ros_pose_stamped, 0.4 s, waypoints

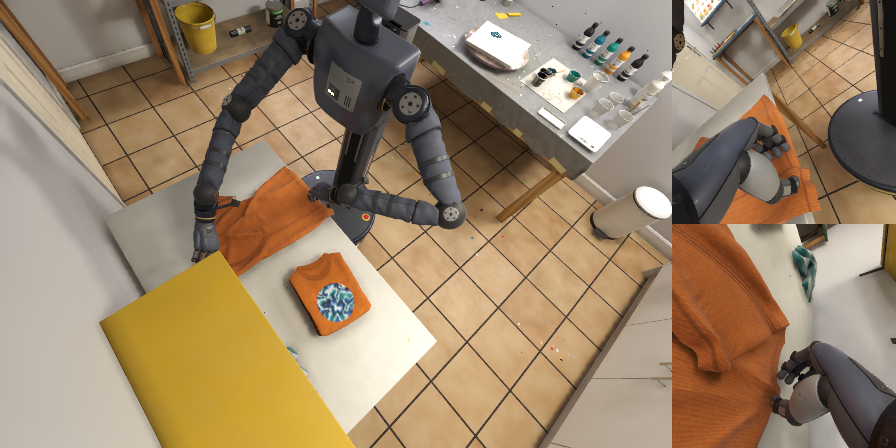R 741 -20 22, 48 -14 -86, 36 93 5, 24, tips 15 28 124, 20 66 125, 4 67 125, -12 61 121, -28 64 110. L 295 124 31, 0 -2 -100, 13 99 -2, 35, tips 15 -22 124, 21 -73 126, 4 -72 126, -13 -73 122, -28 -74 109. Base. Camera 812 458 1040, -42 -21 -89, -65 75 13
right_pose: {position: {x: 0.7413, y: -0.0200, z: 0.0219}, orientation: {x: 0.181, y: 0.949, z: -0.024, w: 0.259}}
right_gripper: {position: 0.0239}
right_thumb: {thumb_x: 0.0149, thumb_y: 0.0277, thumb_z: 0.1238}
right_index: {index_x: 0.0204, index_y: 0.0664, index_z: 0.1247}
right_middle: {middle_x: 0.0043, middle_y: 0.0668, middle_z: 0.1252}
right_ring: {ring_x: -0.0122, ring_y: 0.0614, ring_z: 0.1212}
right_little: {little_x: -0.0280, little_y: 0.0636, little_z: 0.1096}
left_pose: {position: {x: 0.2954, y: 0.1245, z: 0.0313}, orientation: {x: 0.063, y: 0.998, z: -0.010, w: 0.000}}
left_gripper: {position: 0.0355}
left_thumb: {thumb_x: 0.0154, thumb_y: -0.0218, thumb_z: 0.1244}
left_index: {index_x: 0.0213, index_y: -0.0725, index_z: 0.1256}
left_middle: {middle_x: 0.0041, middle_y: -0.0720, middle_z: 0.1257}
left_ring: {ring_x: -0.0126, ring_y: -0.0729, ring_z: 0.1216}
left_little: {little_x: -0.0278, little_y: -0.0743, little_z: 0.1091}
base: {forward: 0.0000, left: 0.0000, turn_left: 0.000}

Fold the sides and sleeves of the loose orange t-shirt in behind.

right_pose: {position: {x: 0.7336, y: -0.0322, z: 0.0720}, orientation: {x: 0.206, y: 0.952, z: -0.026, w: 0.227}}
right_gripper: {position: 0.0353}
right_thumb: {thumb_x: 0.0149, thumb_y: 0.0217, thumb_z: 0.1248}
right_index: {index_x: 0.0214, index_y: 0.0723, index_z: 0.1257}
right_middle: {middle_x: 0.0043, middle_y: 0.0718, middle_z: 0.1252}
right_ring: {ring_x: -0.0122, ring_y: 0.0724, ring_z: 0.1212}
right_little: {little_x: -0.0278, little_y: 0.0749, little_z: 0.1087}
left_pose: {position: {x: 0.3103, y: 0.1269, z: 0.0858}, orientation: {x: -0.030, y: 1.000, z: -0.006, w: 0.002}}
left_gripper: {position: 0.0358}
left_thumb: {thumb_x: 0.0153, thumb_y: -0.0210, thumb_z: 0.1246}
left_index: {index_x: 0.0210, index_y: -0.0728, index_z: 0.1255}
left_middle: {middle_x: 0.0041, middle_y: -0.0720, middle_z: 0.1256}
left_ring: {ring_x: -0.0125, ring_y: -0.0731, ring_z: 0.1218}
left_little: {little_x: -0.0280, little_y: -0.0739, little_z: 0.1097}
